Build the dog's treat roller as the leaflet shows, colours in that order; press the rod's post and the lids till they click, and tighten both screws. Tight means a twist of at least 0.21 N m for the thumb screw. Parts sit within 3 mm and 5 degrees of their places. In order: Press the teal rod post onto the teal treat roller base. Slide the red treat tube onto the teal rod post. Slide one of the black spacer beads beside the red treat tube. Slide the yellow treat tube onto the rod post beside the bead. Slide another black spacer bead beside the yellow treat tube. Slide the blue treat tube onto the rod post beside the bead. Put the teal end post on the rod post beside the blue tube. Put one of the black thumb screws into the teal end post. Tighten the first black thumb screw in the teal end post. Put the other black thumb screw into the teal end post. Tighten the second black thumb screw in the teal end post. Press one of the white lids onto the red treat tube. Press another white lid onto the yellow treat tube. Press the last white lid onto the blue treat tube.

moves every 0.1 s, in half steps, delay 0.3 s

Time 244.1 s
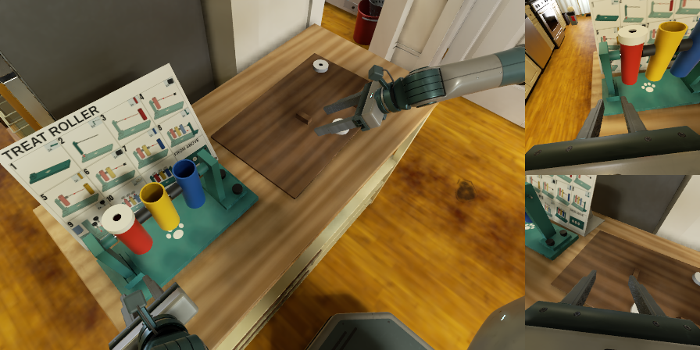C558 R544661399433569528539500592076e673606390 L438660285446567552569499572040e475670185

R564536549
R531516523
R507502505
R500498498502502498500
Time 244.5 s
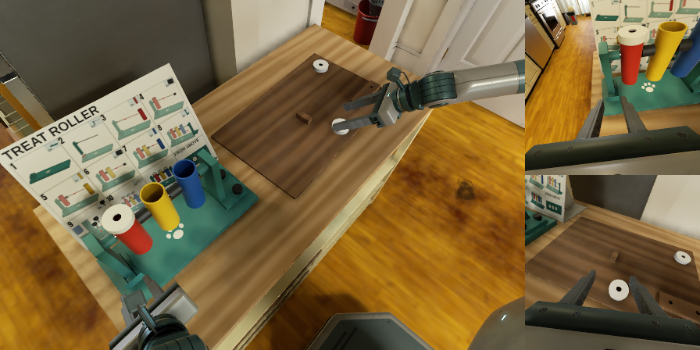C558 R561672413436569533545500589079e687607384 L439660285446567551569499572040e475670185

hold
hold
hold
R502498498
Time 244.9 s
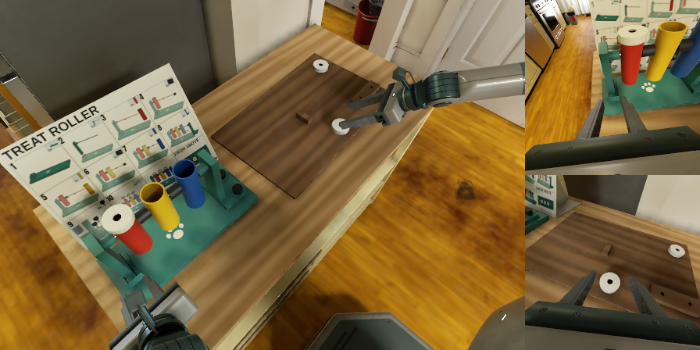C558 R565675416436569533546500589079e689607382 L438660285446567551569500572040e475670185

hold
R498508498500500500494
R492526500
R486540501500500502496
R484546503
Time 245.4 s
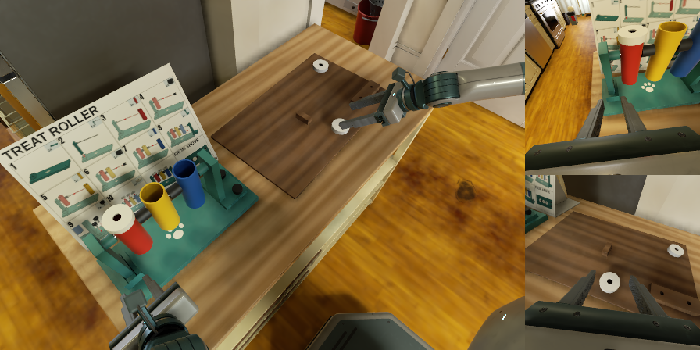C558 R565675416437570534547500588079e689607382 L439660285446567551569500572040e475670185

R486540503e474510513
R490530500e479508510
R496516501500500500500
hold
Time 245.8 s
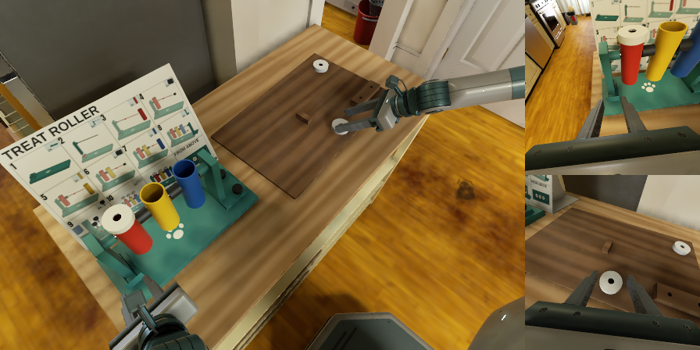C558 R562683417436569534547500589068e685610384 L439660285446567551569500572040e475670185

R500502498
hold
R500498498500500500460
R500498498500500500460
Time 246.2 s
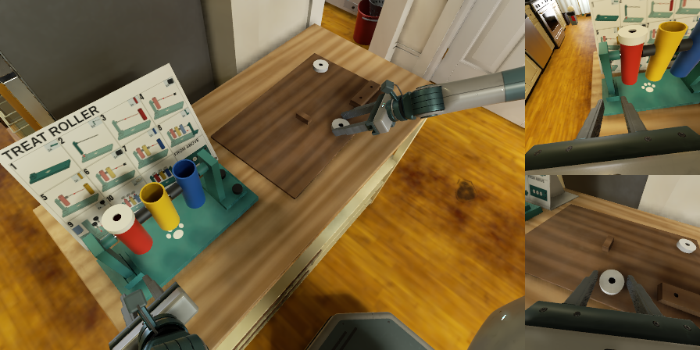C558 R561685417436569534547500589068e684610385 L439660285446567551569499572040e475669185

R502496498500500500460
R502496498500500500490
R502496498500500500490
R500498498500500500490
